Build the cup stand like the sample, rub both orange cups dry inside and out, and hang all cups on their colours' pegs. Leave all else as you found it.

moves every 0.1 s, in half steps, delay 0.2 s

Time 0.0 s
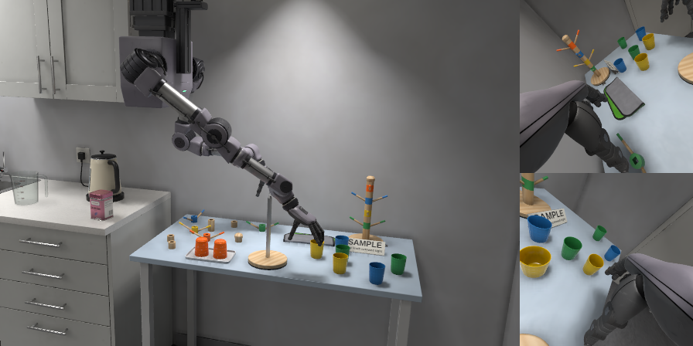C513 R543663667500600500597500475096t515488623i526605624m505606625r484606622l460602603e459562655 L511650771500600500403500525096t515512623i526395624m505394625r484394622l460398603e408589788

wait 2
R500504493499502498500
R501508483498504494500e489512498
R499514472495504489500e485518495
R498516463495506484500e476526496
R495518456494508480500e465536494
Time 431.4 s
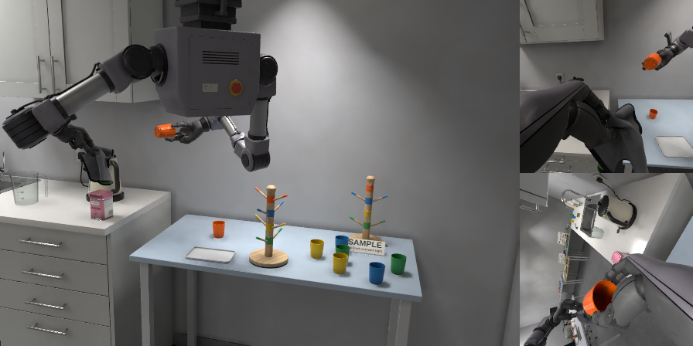C513 R402567725432490427443570543049t515514624i523578625m505579625r488543556l472540551e491588685 L345580670559578522506524403007t516472625i521448626m505451626r488457556l472460551e340550558

R450444499466498484500 L523448542554528491500
R446446494467496483500 L520452542555524493500
R449454491472496482500 L518456538556520495500m500511494
R454462492476496485500 L515458538556516495500
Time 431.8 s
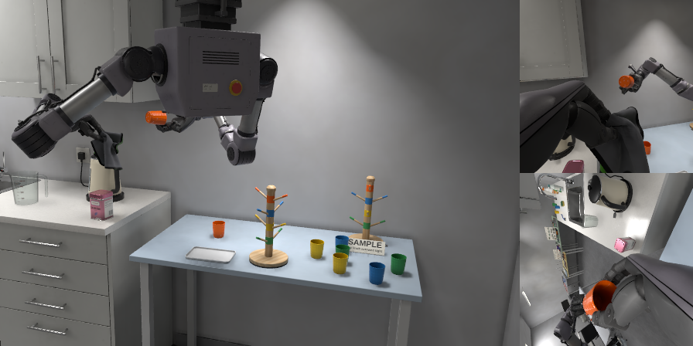C513 R392555725432479430451585522049t515514624i523578625m505579625r488543556l472540551e475584690 L351568680568563536490558419006t517471625i521447626m505451626r488457556l472460551e342559568

R466474491483498489500 L512460537558512493500
R480484494491498494500 L510462537559508495500
R491494497495500496500 L505466533559504495500
R494496499 L502468532558500493500
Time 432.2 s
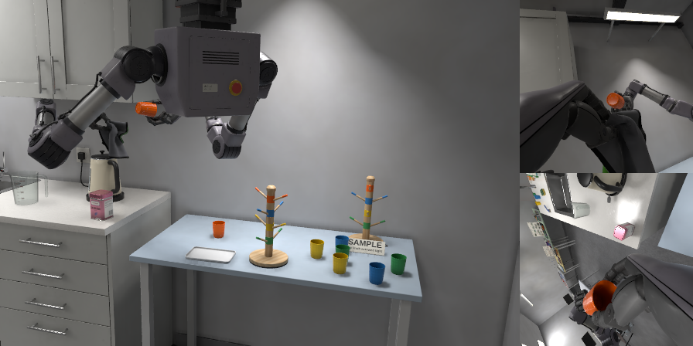C513 R385549724431476431459590510049t515514624i523578625m505579625r488543556l472540551e464579691 L353559688574543552486585450006t518470625i521447626m505452626r488457556l472460551e347568581

L499476527549498494500
L498480523540496495500
L498486516530496495500
L498492508518496495500
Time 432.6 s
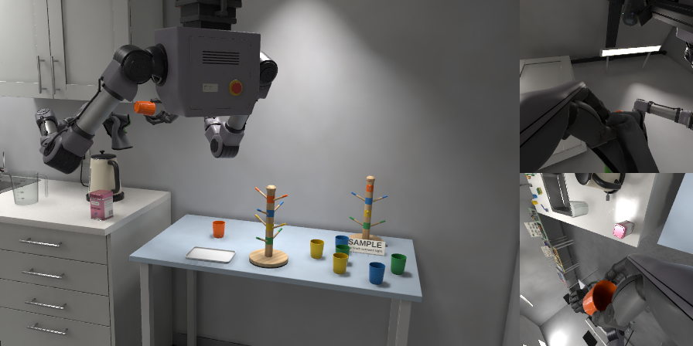C513 R384548724431476432459591509049t515514624i523578625m505579625r488543556l472540551e463579691 L353552694575519564490598484005t518470625i521447627m505452626r488457556l472460551e351574592

L498498504511498498500
L499498503
hold
hold
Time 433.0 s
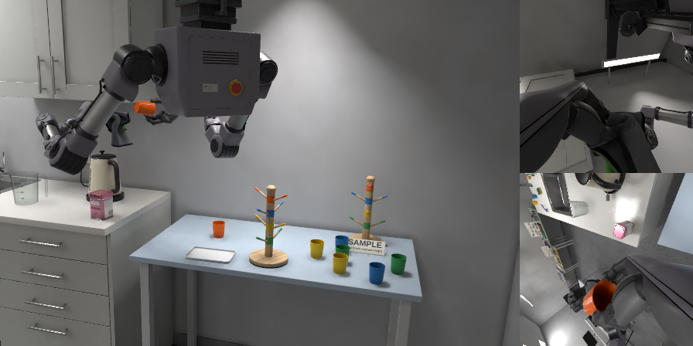C513 R384548724431476432459591509049t515514624i523578625m505579625r488543556l472540551e463579691 L353551696574511567492599493005t518469625i521447627m505452626r488457556l472460551e352575595

hold
hold
hold
hold
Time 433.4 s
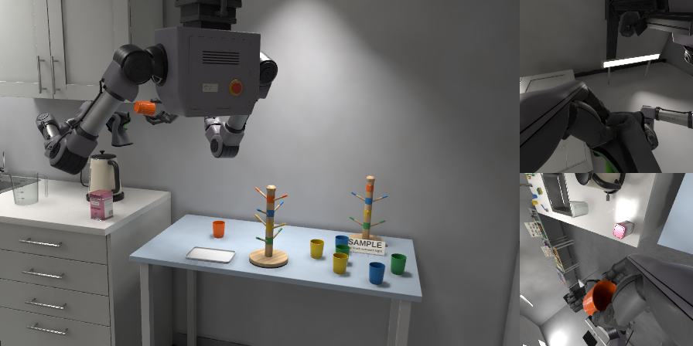C513 R384548724431476432459591509049t515514624i523578625m505579625r488543556l472540551e463579691 L353551696574511567492599492005t518469625i521447627m505452626r488457556l472460551e352575595

hold
L507496507504500495500
L517490515507500493500
L525484524511500488500
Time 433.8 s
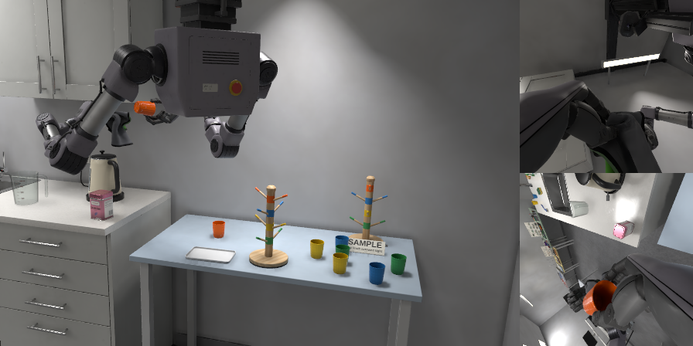C513 R384548724431476432459591509049t515514624i523578625m505579625r488543556l472540551e463579691 L354551696574510567493599493005t518469625i521447627m505452626r488457556l472460551e353575595

L529480529513500487500
L532480531513500487500
L531482530511498488500
L526484526510498489500
